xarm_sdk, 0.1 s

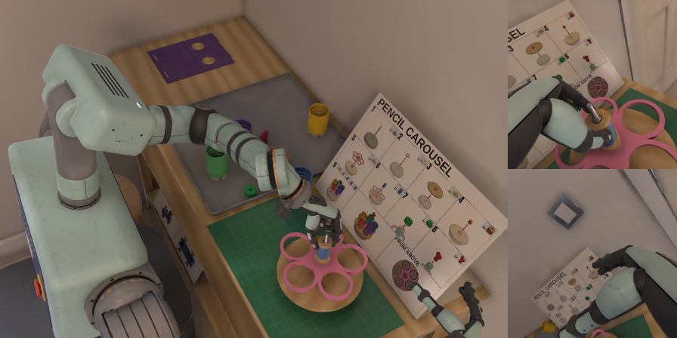R 494 -402 367, 24 97 -7, 90 -25 -37, 81, tips 13 -10 103, 18 89 104, 3 90 105. L 472 -143 158, -11 -39 -92, -96 28 -1, 13, tips 14 -22 104, 13 -56 105, 6 -38 53. Base. Camera 49 -641 1116, 30 58 -75, 89 -45 1
right.set_servo_cartesian([494.5, -402.5, 367.3, -100.1, -68.1, -4.7])
right.set_gripper_position(850)
right.move_thumb(12.6, -10.4, 103.3)
right.move_index(17.8, 89.0, 104.3)
right.move_middle(3.4, 89.6, 105.3)
left.set_servo_cartesian([472.1, -143.0, 157.8, -179.5, -23.7, -106.7])
left.set_gripper_position(134)
left.move_thumb(13.6, -21.6, 104.1)
left.move_index(13.3, -55.6, 105.2)
left.move_middle(5.6, -38.3, 52.6)
base.move(0.0, 0.0, 0.0)

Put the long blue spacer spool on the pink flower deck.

right.set_servo_cartesian([494.7, -402.6, 367.2, -100.1, -68.1, -4.7])
left.set_servo_cartesian([472.8, -142.8, 158.1, -179.5, -23.7, -106.7])
left.set_gripper_position(115)
left.move_index(13.3, -56.2, 105.8)
left.move_middle(5.6, -37.8, 53.2)
